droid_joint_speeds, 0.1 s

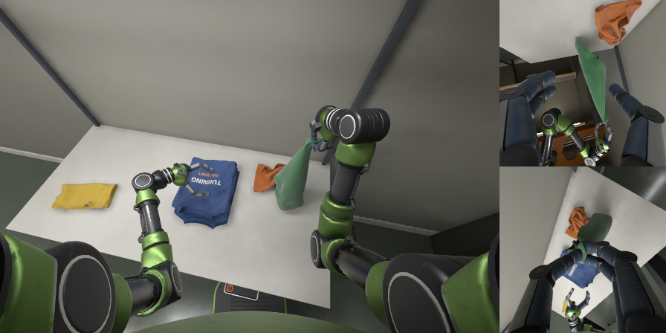R joints 3 15 137 15 -99 165, 532 -215 1314, 26 0 -97, -91 -34 -24, 0, tips 0 -8 144, 12 10 146, -12 8 145. L joints 24 2 89 78 -76 150, 507 171 1083, 0 -87 -50, 94 -17 29, 80, tips 0 49 146, 12 -48 147, -12 -48 147. Torso joints 839. Base. Head 0 57. Camera 105 0 1831, 54 0 -84, 0 -100 0

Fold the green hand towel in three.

[-0.01, -0.04, 0.14, -0.01, -0.06, 0.02, 1.00, 0.000, 0.000, 0.000, 0.000, 0.000, 0.000, 0.000, 0.000, 0.000, 0.04, -0.06, 0.10, 0.02, -0.04, 0.01, 0.37, 0.000, 0.000, 0.000, 0.000, 0.000, 0.000, 0.000, 0.000, 0.000, 0.000, -0.121, 0.044, -0.13, 0.00, 0.00]
